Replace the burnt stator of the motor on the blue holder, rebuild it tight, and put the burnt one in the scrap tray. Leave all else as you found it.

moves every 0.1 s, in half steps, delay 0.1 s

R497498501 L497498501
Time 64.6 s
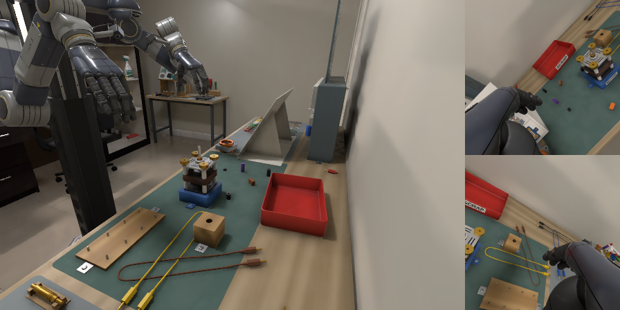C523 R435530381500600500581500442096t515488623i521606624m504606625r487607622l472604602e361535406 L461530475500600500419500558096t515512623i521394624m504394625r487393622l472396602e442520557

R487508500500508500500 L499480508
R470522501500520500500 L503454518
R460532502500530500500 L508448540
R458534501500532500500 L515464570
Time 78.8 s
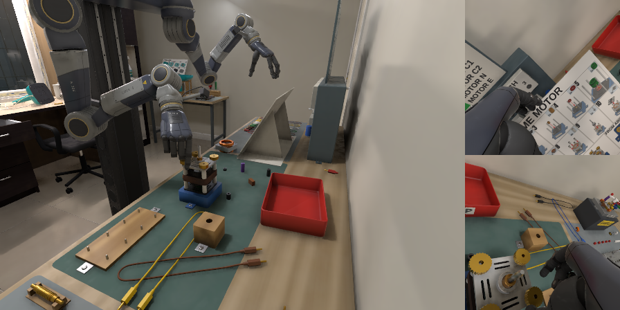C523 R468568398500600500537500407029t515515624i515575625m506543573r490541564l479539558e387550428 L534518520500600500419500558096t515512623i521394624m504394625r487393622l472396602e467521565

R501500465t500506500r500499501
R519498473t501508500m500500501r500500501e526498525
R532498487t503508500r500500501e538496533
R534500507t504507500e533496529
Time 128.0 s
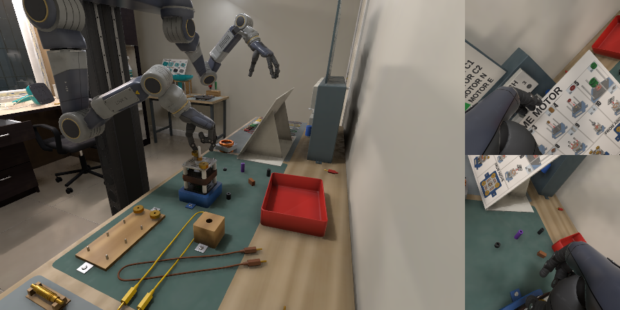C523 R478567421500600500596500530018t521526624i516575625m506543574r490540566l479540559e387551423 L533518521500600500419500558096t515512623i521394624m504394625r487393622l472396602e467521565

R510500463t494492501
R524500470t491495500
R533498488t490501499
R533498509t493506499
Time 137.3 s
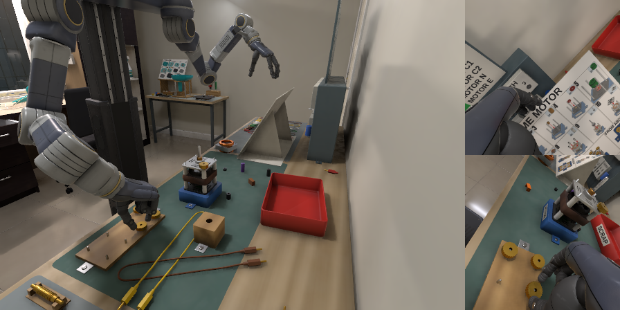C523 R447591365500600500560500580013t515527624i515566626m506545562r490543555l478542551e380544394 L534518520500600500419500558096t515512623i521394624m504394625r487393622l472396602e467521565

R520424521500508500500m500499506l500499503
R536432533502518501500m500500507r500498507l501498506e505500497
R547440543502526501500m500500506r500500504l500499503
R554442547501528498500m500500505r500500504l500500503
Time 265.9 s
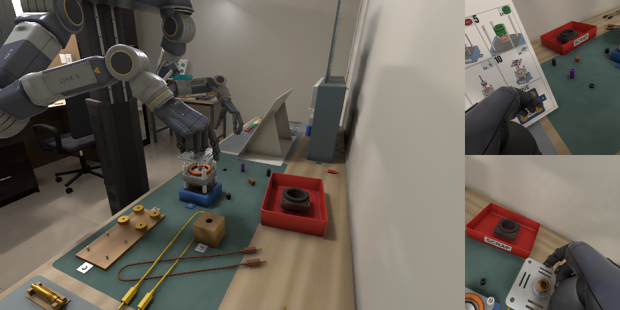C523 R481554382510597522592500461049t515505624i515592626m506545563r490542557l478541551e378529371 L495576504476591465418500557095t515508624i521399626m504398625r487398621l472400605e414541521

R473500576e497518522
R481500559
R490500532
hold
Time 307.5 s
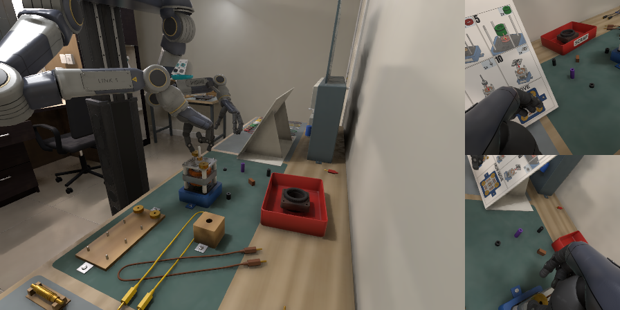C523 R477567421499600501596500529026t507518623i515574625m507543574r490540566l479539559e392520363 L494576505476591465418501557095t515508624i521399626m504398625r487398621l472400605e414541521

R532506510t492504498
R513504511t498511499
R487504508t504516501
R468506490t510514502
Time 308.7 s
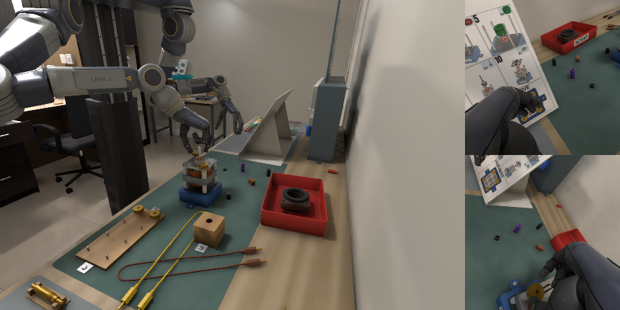C523 R474567417499600500595501530021t519523625i515574625m507543574r490540566l479539559e388518361 L495576504476591465418500557095t515508624i521399626m504398625r487398621l472400605e414541521

Rt494501499
R504500501
R513500504t496503500
R518498514
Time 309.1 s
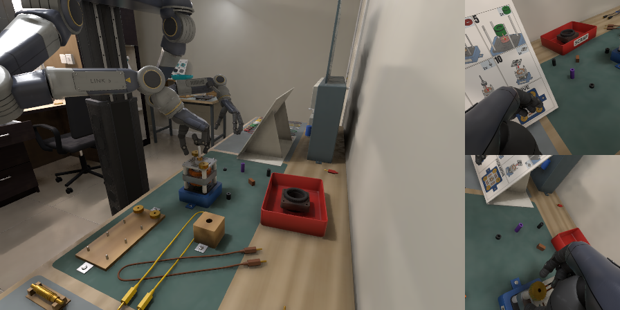C523 R475567417500600500596500530026t517518624i515574625m507543574r490540566l479539559e387518361 L495576504476591465418500557095t515508624i521399626m504398625r487398621l472400605e414541521

R514498528
R515498530
R526500525t501506499e537504508
R533500509t501507499
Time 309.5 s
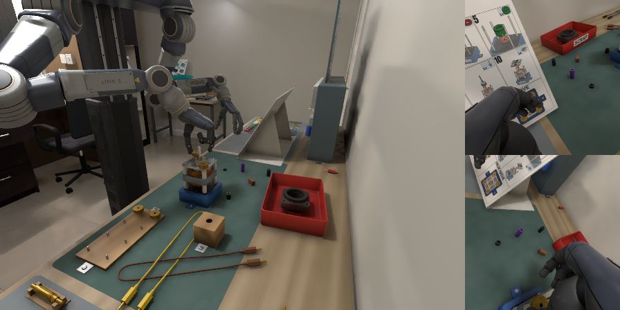C523 R478567421499600500596501530030t515514625i515574625m507543574r490540566l479539559e393520363 L495576504476591465418500557095t515508624i521399626m504398625r487398621l472400605e414541521

R536498486t499508499
R522500469
R504500461t496503500
R483498467t498499500
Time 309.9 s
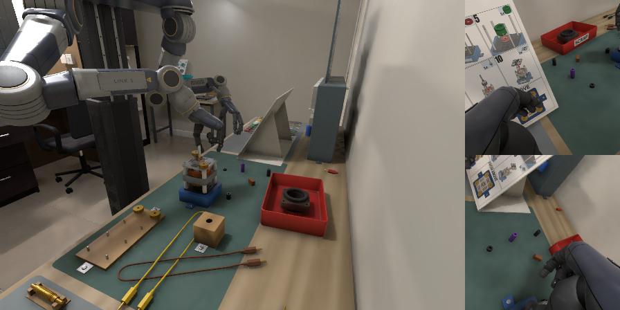C523 R485567420499600500596501530022t516522624i515574625m507543574r490540566l479539559e398518363 L495576505476590465418500557095t515508624i521399626m504398625r487398621l472400605e414541521

R469498479t499496500
R463500497t500494501
R463500516t502491501
R473500531t503491501
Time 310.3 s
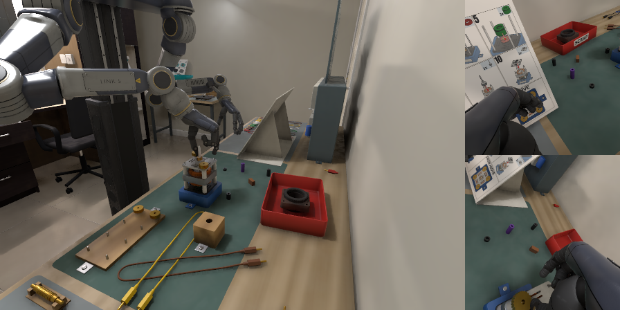C523 R480567415500600500596500530018t512525623i515574625m507543574r490540566l479539559e391517361 L495576504476591465418500557095t515508624i521399626m504398625r487398621l472400605e414541521

R490500543500500500500t506493501
R510500541t507499501
R527500528t506503500
R534500507t503504500e537496502
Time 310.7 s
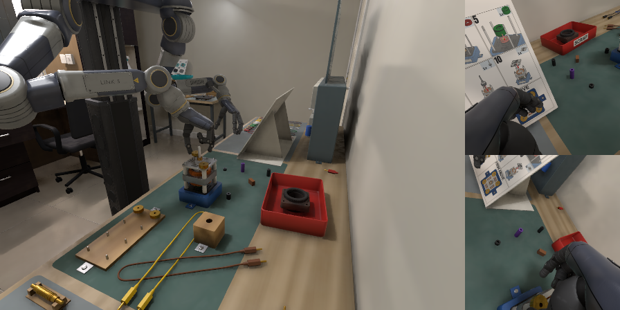C523 R478567421500600500595500530031t515513625i515574625m507543574r490540566l479539559e393521364 L494576504476591465418500557095t515508624i521399626m504398625r487398621l472400605e414541521

R532500487t501504500e525486493
R520498471t498504500
R503500463t495503500
R484500463t492501500
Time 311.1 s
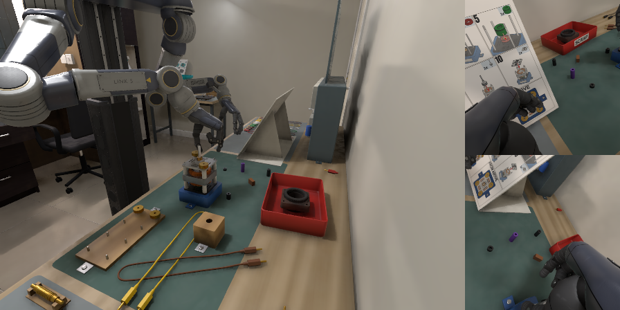C523 R485567420500600500596500530024t523520625i515574625m507543574r490540566l479539559e398519363 L495576505476590465418500557095t515508624i521399626m504398625r487398621l472400605e414541521

R468500475t491497500
R461502492t493492501
R460500512t496488501
R469500530t501488501
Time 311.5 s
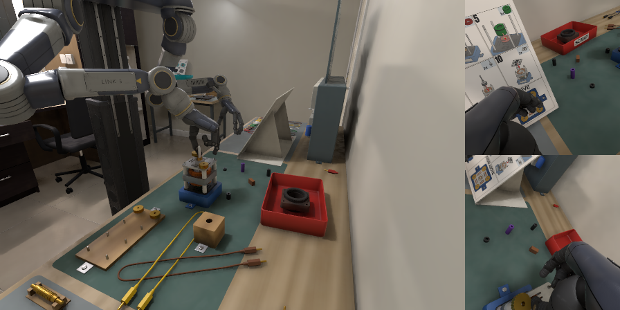C523 R481567415500600500596500529016t511527623i515574625m507543574r490540566l479539559e392518362 L495576504476590465418500557095t515508624i521399626m504398625r487398621l472400605e414541521

R489500541t505490501
R509500539t507496501
R527500528t506501500
R535500509t504505500
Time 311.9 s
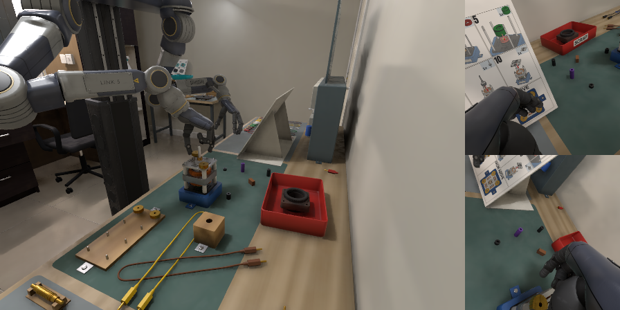C523 R478567421500600500596500530033t512511625i515574625m507543574r490540566l479539559e393521364 L494576504476591465418500557095t515508624i521399626m504398625r487398621l472400605e414541521

R532500487t502507500
R520498471t499509500
R505500459t494509499
R488500460t491505499e474484483
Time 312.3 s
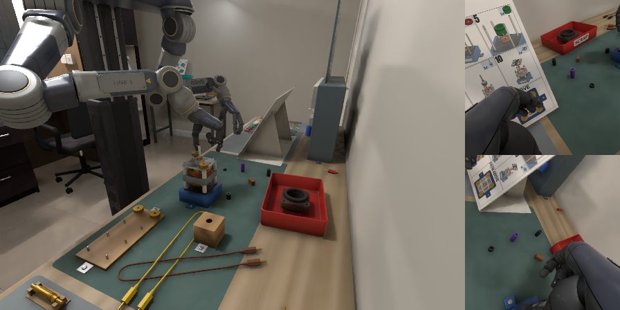C523 R484568421499600500596500529027t524517625i515574625m507543574r490540566l479539559e398520364 L495576505476590465418500557095t515508624i521399626m504398625r487398621l472400605e414541521

R469500471t490499500
R461502492t492494501
R458500512t495490501
R462500519t500489501
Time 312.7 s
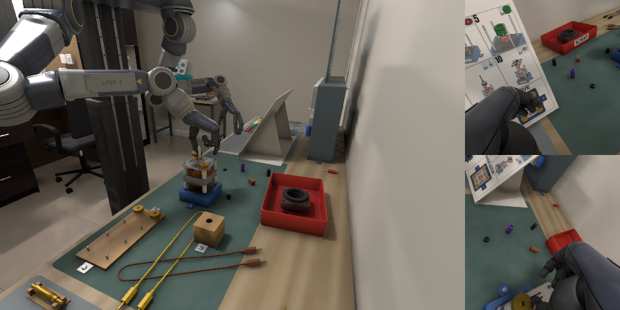C523 R481568415500600500596500529016t511528623i515574625m507543574r490540566l479539559e391519362 L495576504476591465418500557095t515508624i521399626m504398625r487398621l472400605e414541521

R466498514t504490502
R475496507t506495501
Rt504500501
R496500499t503503500
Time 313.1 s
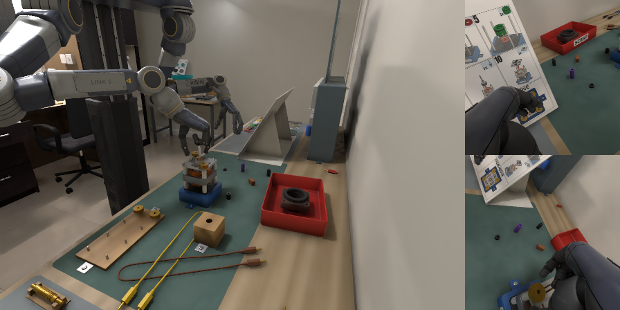C523 R474567417500600500596500529028t512516624i515574625m507543574r490540566l479539559e386520362 L494576505476591465418500557095t515508624i521399626m504398625r487398621l472400605e414541521

hold
hold
hold
hold
hold
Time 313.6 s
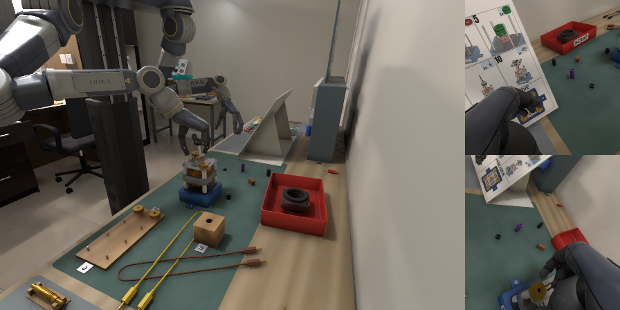C523 R474567417500600500596500530025t515519624i515574625m507543574r490540566l479539559e386519362 L495576504476591465418500557095t515508624i521399626m504398625r487398621l472400605e414541521

R497500501
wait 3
R510500503
R518500508
R517500520
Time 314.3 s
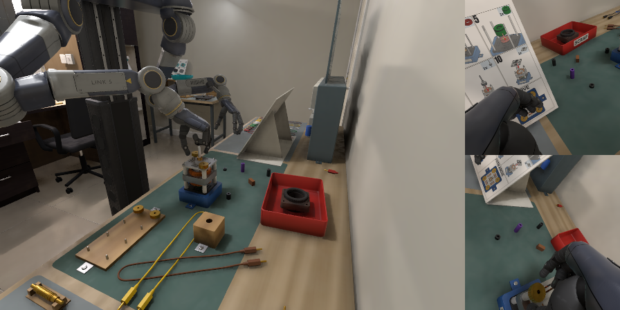C523 R475567417500600500596500530025t515519624i515574625m507543574r490540566l479539559e387520362 L495576504476591465418500557095t515508624i521399626m504398625r487398621l472400605e414541521

R514500530
R520500528t501503500
R530500518t501505500
R535498497t500507499
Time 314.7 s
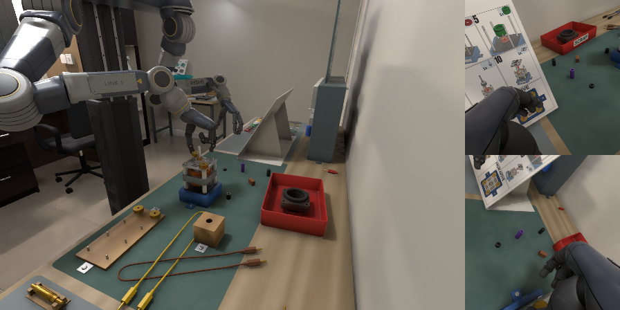C523 R479568422500600500595500530029t516514625i515574625m507543574r490540566l479539559e393522364 L494576504476591465418500557095t515508624i521399626m504398625r487398621l472400605e414541521

R530498478t498507499
R514500464t496505499
R496500459t493503500e480482485
R476500471t495499500e469486486
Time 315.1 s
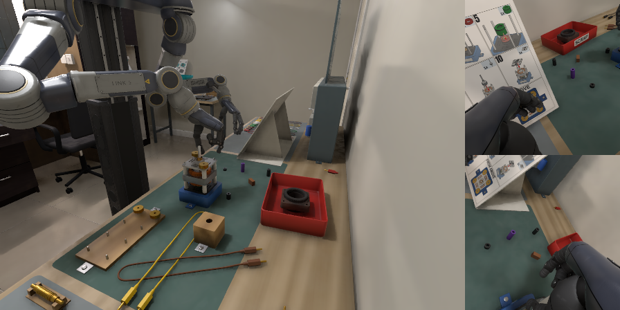C523 R484568417500600500596500529018t517526623i515574625m507543574r490540566l479539559e396520363 L495576505476590465418500557095t515508624i521399626m504398625r487398621l472400605e414541521

R463500484t496495501
R458498495t499494501
R459498504t502492501
R468496513t503495500
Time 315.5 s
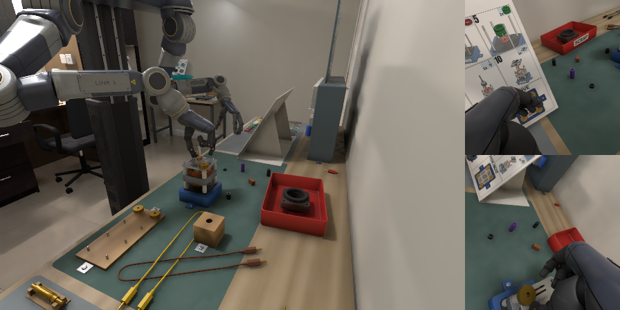C523 R477568414500600500596500530022t512521624i515574625m507543574r490540566l479539559e389519362 L495576504476591465418500557095t515508624i521399626m504398625r487398621l472400605e414541521

R480498517t502498500
R491498510
Rt501501500
R497500501
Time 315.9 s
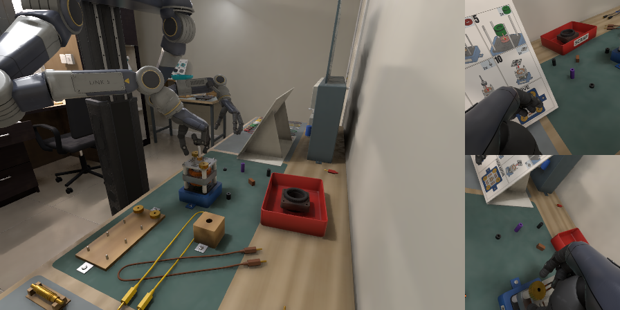C523 R474567417500600500596500530025t514518624i515574625m507543574r490540566l479539559e386520363 L495576504476591465418500557095t515508624i521399626m504398625r487398621l472400605e414541521

hold
hold
hold
R497500501500462500500t500504500i500495500
R497500501500426500500t500505500
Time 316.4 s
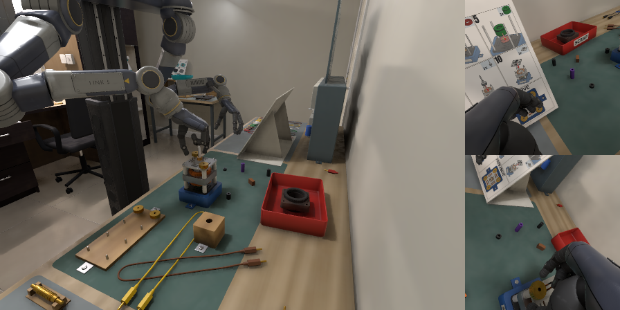C523 R474567417500600500594500533024t515519624i515574625m507543574r490540566l479539559e386520363 L495576504476591465418500557095t515508624i521399626m504398625r487398621l472400605e414541521

R501498498500418500500i500495500e547418458
R503498499500420500500t500504500i500495500
R502496501503416499500t500504500i500495500
R499496502503410499500t500504500i500494500
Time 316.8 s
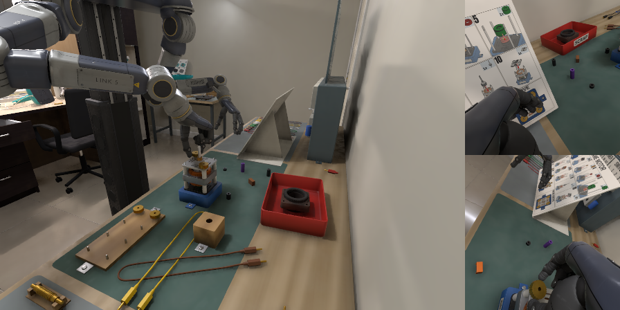C523 R474568416499600499558501581016t515525624i515568626m507543574r490540566l479539559e395505355 L495576504476591465418500557095t515508624i521399626m504398625r487398621l472400605e414541521

R499498502503424499500t500504500i500494500
R497502501500460500500t500504500i500494500
R496504501t500501500i500497499
R496504499500498500500t500505499i501494498m500500499
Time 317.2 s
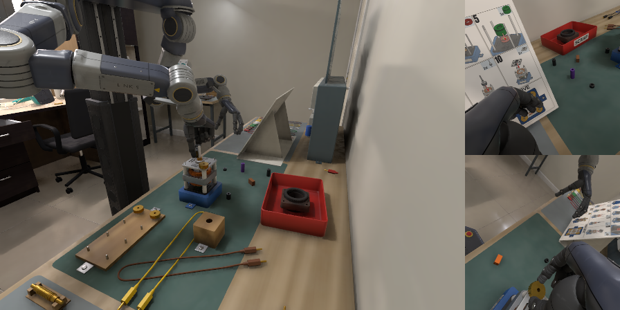C523 R474568417500600500519500598010t515528625i515563626m507543574r490540566l479539559e404505357 L495576504476591465418500557095t515508624i521399626m504398625r487398621l472400605e414541521

Rt501509497i502490496m500500497r500500497l500500497
Rt501511497i502488496
R498500499500518500500m500500497r500500497l501500497
R498500499498550499500m500500497r500500497l501501498e461496490
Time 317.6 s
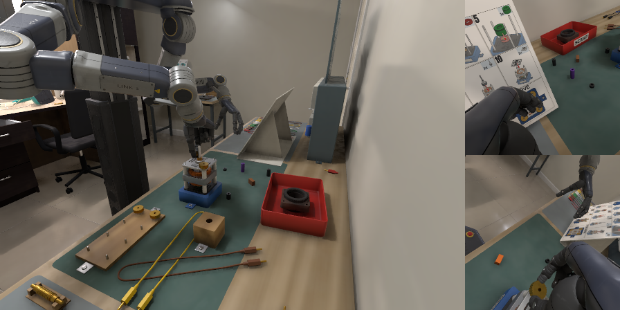C523 R474568417500600500520500598009t515529624i515562625m507543572r490540563l479540557e405505357 L495576505476591465418500557095t515508624i521399626m504398625r487398621l472400605e414541521

R498500499498572499500m500500497l501501498
R496500499500580500500m500500497r500500497l500500498
R496500499500580500500m500500497r500501497l500500498
R498500499500576500500
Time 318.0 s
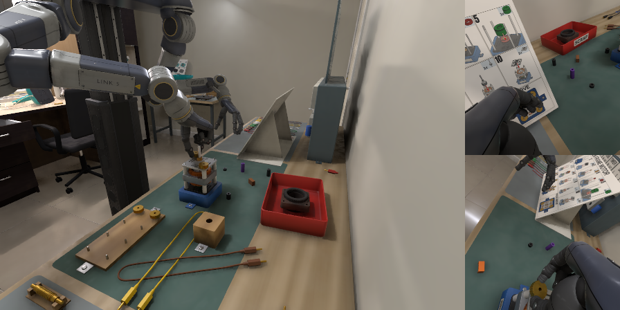C523 R474568417499600500566501575009t513529624i516563625m507544568r490540560l479540554e395505355 L495576505476590465418500557095t515508624i521399626m504398625r487398621l472400605e414541521

R497500501500576500500t504509498m500500497r500501498l500501498
R496500501498578499500
R498500499498574499500
R498500499498548499500m500501498r500501499l500501499
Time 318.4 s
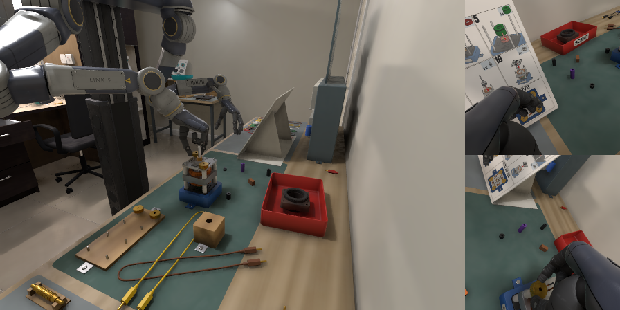C523 R474568417500600500596500527009t513530624i516563625m507544565r490541557l478541552e388515359 L495576504476591465418500557095t515508624i521399626m504398625r487398621l472400605e414541521

hold
hold
R496500499500500500500t504509498i501489497
Rt502504499i501495499
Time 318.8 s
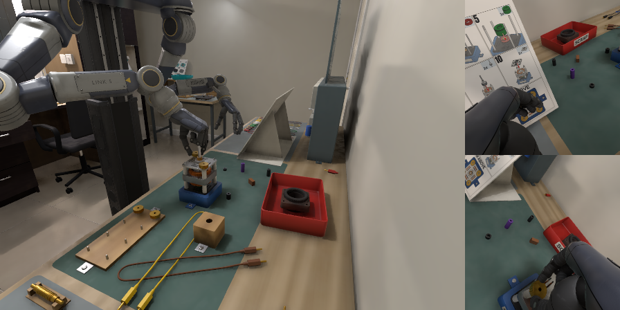C523 R474568417500600500599500514009t514529624i516563625m507545563r490542557l478542551e386522364 L495576505476591465418500557095t515508624i521399626m504398625r487398621l472400605e414541521

R496500501500494500500t499500500i500501500
R496502501499464502500t499498500i500501500
R496502501499430502500t500497500i500502500
R498500499500420500500t500495500i500502500
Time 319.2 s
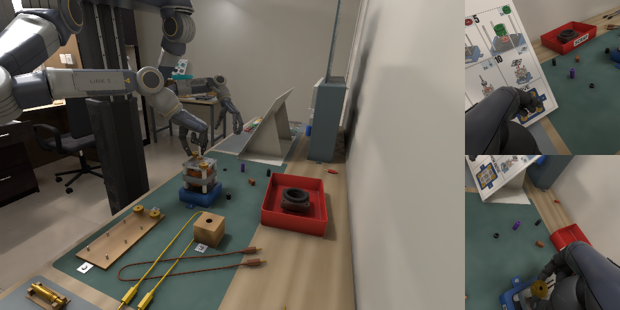C523 R473568417499600500595501532012t514528624i515566626m507545563r490542557l478542551e387518362 L495576505476591465418500557095t515508624i521399626m504398625r487398621l472400605e414541521

R500498500501424498500t500495500i500504499m500499503r500499502l500499502e543418464
R500496500501426498500t501497500i500504499m500499507
R499496502500424500500m500498507r500499506l501498505
R501496503502422501500i500501500m499500506r500499504l500499504
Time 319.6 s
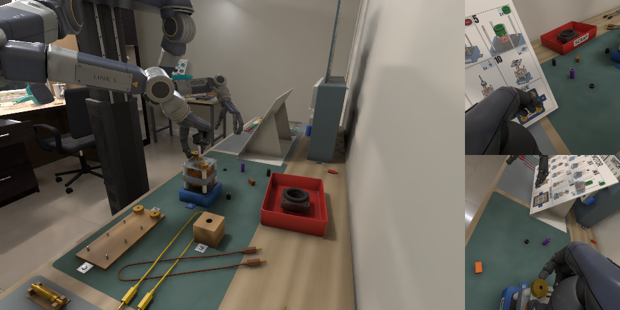C523 R473568416500600499562501578018t514524624i515571625m507543568r490541559l478541553e395501353 L495576504476591465418500557095t515508624i521399626m504398625r487398621l472400605e414541521

R501498503503416499500m499501504l500500503
R499498502503426499500m500501503r500500502l500500502
R499498504502460501500
R497500503500488500500r500500502
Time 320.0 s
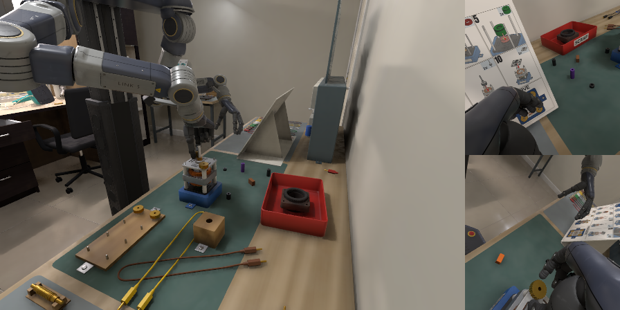C523 R474568416500600500513500599019t515523624i515572625m506544573r490540563l478540557e406502356 L495576504476591465418500557095t515508624i521399626m504398625r487398621l472400605e414541521

R497500501m500500501r500500502l500500501
Rr500500502
Rt501504500i500496500l501499502
Rl501499501
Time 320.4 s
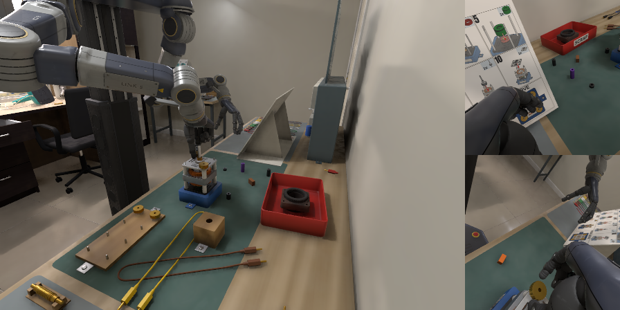C523 R474568417500600500511500599019t515524624i515571625m507543574r490540565l478540559e407502356 L495576504476591465418500557095t515508624i521399626m504398625r487398621l472400605e414541521

hold
Rt500503500i500496500
Rt500498500
Ri500496500
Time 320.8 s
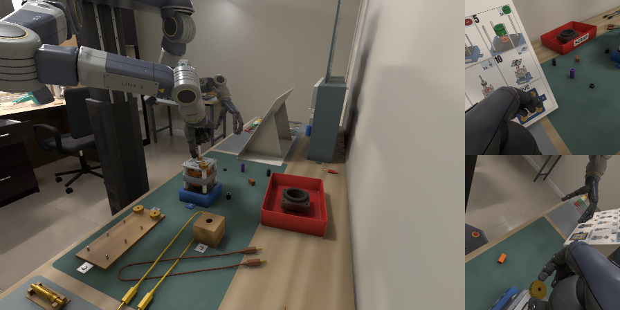C523 R474568417500600500511500599013t515527624i515566625m507543574r490540566l479539559e407502356 L495576504476591465418500557095t515508624i521399626m504398625r487398621l472400605e414541521

Ri500496500
Ri500496500
R498500499500514500500t500504500i500497499
R498500499500548500500t501508499i501494498m500500498r500500498l500500498e462492488
R496500499498576499500t501511498i502491497m500500497r500500497
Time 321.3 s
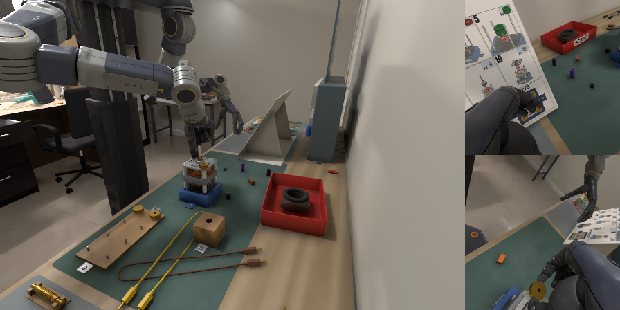C523 R474568417500600500515500599013t515525624i515564625m507543574r490540566l479539559e406502356 L495576505476590465418500557095t515508624i521399626m504398625r487398621l472400605e414541521

R496500499498584499500i501491497m500500497l501500497
R496498499500584500500t501509498i501489497m500500497r500500497e441528502
R498498499500582500500m500500497r500500497l501501497e434572523
R498498499500582500500t504508498m500500497
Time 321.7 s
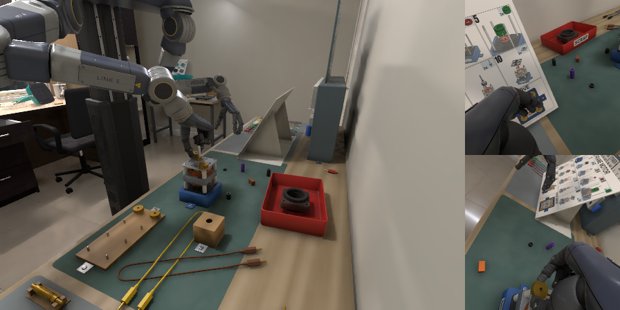C523 R473568417499600500567501574009t513529624i516563625m507544571r491540563l479539556e395503354 L495576505476590465418500557095t515508624i521399626m504398625r487398621l472400605e414541521

R499500497500584500500i501490497m500500497r500500497l500500498e456588551
R499500497498582499500t505508498m500500497l500500498
R500498494496554499500m500500497r499501497l500500498
R501498492t501505499m500500497l500501498
